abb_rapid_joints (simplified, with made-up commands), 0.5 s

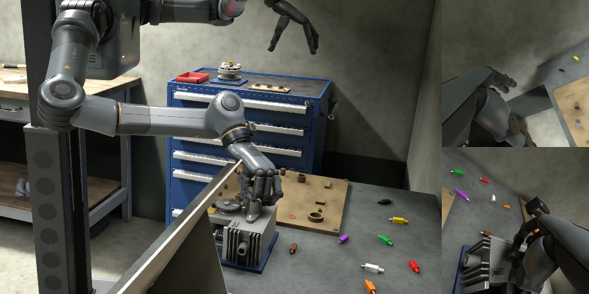R joints 3 60 -20 106 11 -76 71, 535 -480 81, -2 -20 -98, 75 -65 12, 2, tips 15 33 107, 25 59 109, 6 44 69, -13 41 62. L joints 81 39 -57 104 55 -95 74, 607 -12 362, 0 0 -100, -100 0 0, 96, tips 17 13 122, 29 -106 123, 6 -107 125, -18 -107 121. Torso joints 745. Base. Camera 524 -1417 522, -7 95 -32, 99 9 4
T_ROB_R: MoveAbsJ [2.9,59.6,-20.4,105.7,10.9,-75.9,71.4], v10, fine, tool0;
T_ROB_R: g_MoveTo 1.9;
T_ROB_R: Set_thumb [15.0,32.9,107.2];
T_ROB_R: Set_index [25.0,59.0,108.9];
T_ROB_R: Set_middle [5.6,43.5,69.5];
T_ROB_R: Set_ring [-13.3,41.1,62.1];
T_ROB_L: MoveAbsJ [80.6,39.1,-56.8,103.6,54.8,-95.0,73.6], v10, fine, tool0;
T_ROB_L: g_MoveTo 96.0;
T_ROB_L: Set_thumb [16.9,12.6,122.0];
T_ROB_L: Set_index [29.1,-106.0,123.5];
T_ROB_L: Set_middle [5.6,-106.9,124.6];
T_ROB_L: Set_ring [-18.0,-107.0,121.0];
Set_torso [744.9];
Set_base [0.0,0.0,0.0];

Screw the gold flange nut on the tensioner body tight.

T_ROB_R: MoveAbsJ [-6.1,74.3,-14.4,105.8,42.5,-41.5,39.7], v150, fine, tool0;
T_ROB_R: g_MoveTo 3.3;
T_ROB_R: Set_thumb [16.0,31.9,107.2];
T_ROB_R: Set_index [24.8,60.5,108.4];
T_ROB_R: Set_middle [5.6,43.4,74.3];
T_ROB_R: Set_ring [-13.2,40.8,66.4];
T_ROB_L: MoveAbsJ [80.5,39.1,-56.9,103.4,54.8,-94.8,73.5], v10, fine, tool0;
Set_torso [745.8];
Set_base [0.1,0.0,0.0];
